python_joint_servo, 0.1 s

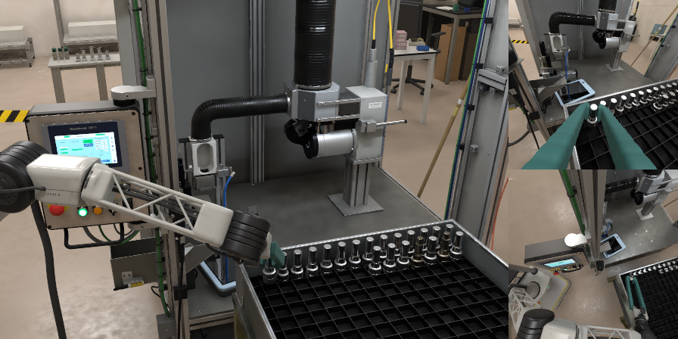R joints -18 44 62 50 79 -102, 947 620 896, -23 72 -66, 95 31 0, 22. Torso joints 170. Camera 1518 -487 1767, -44 79 -43, 87 48 0
arm.servo_j([-0.320, 0.775, 1.077, 0.875, 1.381, -1.785])
arm.gripper.move(0.022)
torso.move(0.170)

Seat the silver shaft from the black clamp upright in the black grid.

arm.servo_j([-0.325, 0.763, 1.121, 0.907, 1.363, -1.812])
arm.gripper.move(0.000)
